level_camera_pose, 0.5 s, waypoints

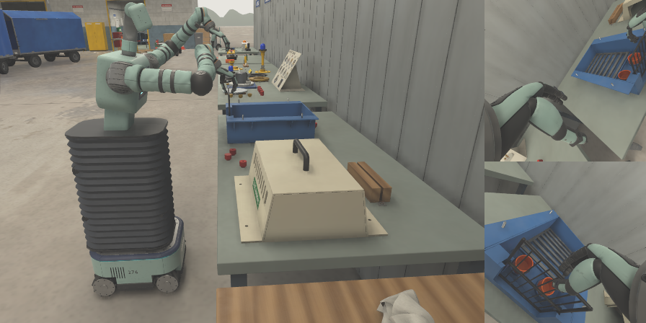R -67 289 1628, 5 100 0, 100 -5 7, 17, tips 13 24 105, 17 54 105, 3 54 106. L -124 126 1966, 1 100 0, -97 1 23, 68, tips 13 1 105, 18 -80 105, 3 -79 106. Base. Camera 507, -1 37 93, 100 2 0
R483572657505600500600495507017t500500500i500500500m500500500 L469532742501600500403501523068t500500500i500500500m500500500 B500500500

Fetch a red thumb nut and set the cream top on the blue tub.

R483554654505600500600495507018 L482542756501600500403501523044t499484500i500514500m500511499
